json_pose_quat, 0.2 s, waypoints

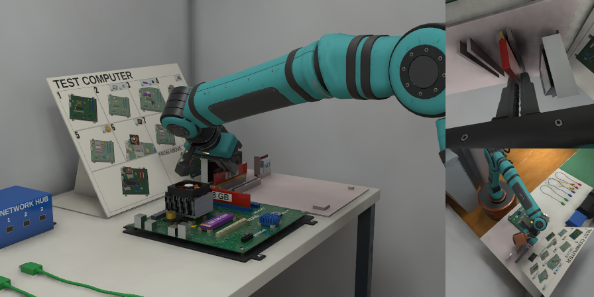R 923 88 44, 37 -65 -67, 87 49 0, 5. Camera -272 720 388, 87 -45 -22, -46 -89 -1
{"arm": {"position": [0.923, 0.088, 0.044], "rotation": [0.351, 0.461, 0.789, -0.205], "gripper": 0.005}}

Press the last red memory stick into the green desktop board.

{"arm": {"position": [0.910, 0.096, 0.102], "rotation": [0.367, 0.390, 0.826, -0.175], "gripper": 0.000}}
